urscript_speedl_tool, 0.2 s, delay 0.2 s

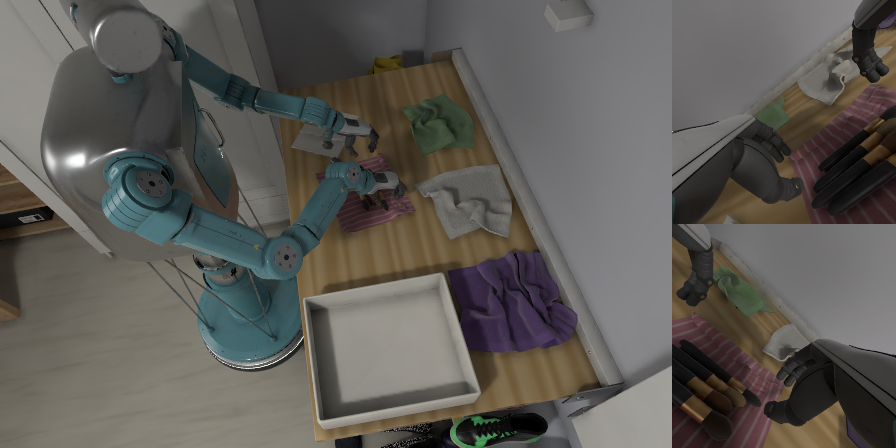R 31 1062 766, 6 100 7, 95 -8 30, 35, tips 15 22 125, 21 72 126, 4 72 126. L -28 1061 945, 9 100 -2, -95 8 -31, 36, tips 15 -22 124, 21 -72 125, 4 -73 125. Base. Camera 1915, -9 84 54, 99 11 0

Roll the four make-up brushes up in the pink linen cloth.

speedl(in_tool([0.000, 0.000, 0.000, 0.00, 0.00, 0.00]), a=5) # right
rq_move(160) # right
set_thumb([0.000, 0.000, 0.000]) # right
set_index([0.000, 0.000, 0.000]) # right
set_middle([0.000, 0.000, 0.000]) # right
speedl(in_tool([0.000, 0.000, 0.000, 0.00, 0.00, 0.00]), a=5) # left
rq_move(161) # left
set_thumb([0.000, 0.000, 0.000]) # left
set_index([0.000, 0.000, 0.000]) # left
set_middle([0.000, 0.000, 0.000]) # left
set_base([0.155, 0.000, 0.00])
